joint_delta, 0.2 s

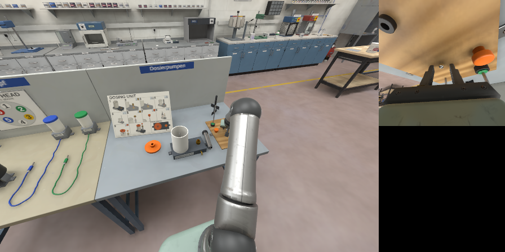R joints 31 53 0 83 -3 11 3, 658 -374 875, 46 -28 -84, 52 85 0, 39. Torso joints 550. Base. Head -17 41. Camera 13 125 1570, 72 -22 -66, -30 -96 0

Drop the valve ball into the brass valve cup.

R500500500500500500500462
